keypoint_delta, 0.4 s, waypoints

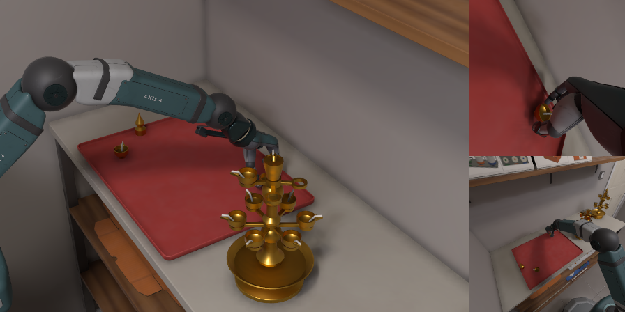R 77 902 1280, 18 97 -19, 72 0 69, 28, tips 15 17 124, 15 77 125, 7 44 74. Base. Camera 930, 0 55 83, 100 0 0

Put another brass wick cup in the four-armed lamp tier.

R501500500511500512487500489t500510500i500489500m500500500 B500500500
